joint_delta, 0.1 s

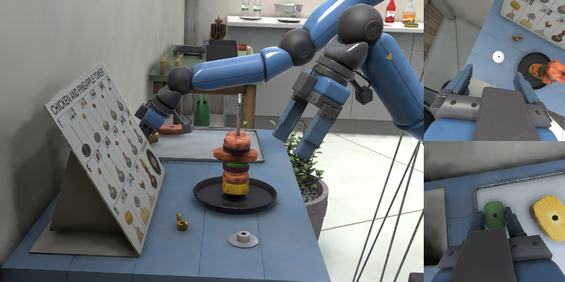R joints -3 41 40 -8 -46 13, 779 -200 23, 57 -7 -82, -12 -99 0, 48. L joints 17 9 128 6 -109 -8, 504 325 199, 46 5 -88, 10 -100 0, 94. Torso joints 680. Base. Camera 778 1197 474, -14 -94 -30, -99 14 3

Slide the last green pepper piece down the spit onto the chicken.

R502490529515483474497 L500500501500500500500 B500500500
